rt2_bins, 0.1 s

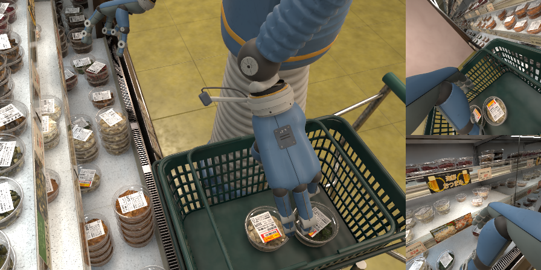R 602 -236 286, 51 43 -74, 68 -73 5, 129, tips 27 -3 198, 41 152 200, 11 152 200, -18 64 106. L 343 680 435, -20 -5 -98, -4 -100 6, 144, tips 27 10 198, 42 -160 200, 11 -159 200, -18 -65 107. Camera 662 1058 1161, -22 -62 -75, -94 34 0

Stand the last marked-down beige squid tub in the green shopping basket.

0 128 128 128 128 128 128 41 128 128 128 128 128 128 128 128 128 128 128 128 141 125 141 127 120 127 16 128 128 128 128 128 128 128 128 128 128 128 128
